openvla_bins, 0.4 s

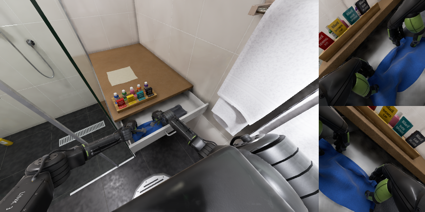R -27 123 847, -5 62 78, -56 -66 50, 34, tips 15 22 124, 21 71 126, 4 71 125, -12 71 122, -27 74 109. L -179 178 800, 3 57 82, 12 81 -57, 33, tips 15 -22 124, 21 -71 125, 4 -71 125, -13 -71 122, -28 -73 109. Base. Head -25 50. Camera 1438, 0 -64 -77

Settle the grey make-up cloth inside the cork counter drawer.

128 129 129 128 128 128 89 128 128 128 128 128 128 128 128 128 128 128 128 128 128 128 128 129 130 128 128 128 89 128 128 128 128 128 128 128 128 128 128 128 128 128 128 128 128 128 128 128 128
